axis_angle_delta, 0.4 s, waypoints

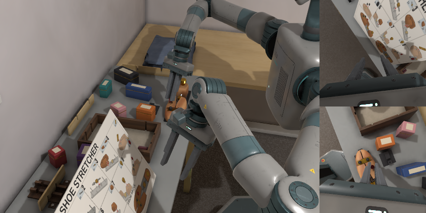R 480 -245 79, 21 21 -96, 72 -70 0, 15. L 502 312 191, 30 5 -95, 75 -63 20, 60. Base. Camera 582 1069 905, -4 -83 -55, -100 3 2

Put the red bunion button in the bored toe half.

right position: 0.0 0.0 -1.2; rotation: -0.39 -0.92 0.09 0.1; gripper: 0.0
left position: 0.0 0.0 0.0
base: 0.0 0.0 0.0
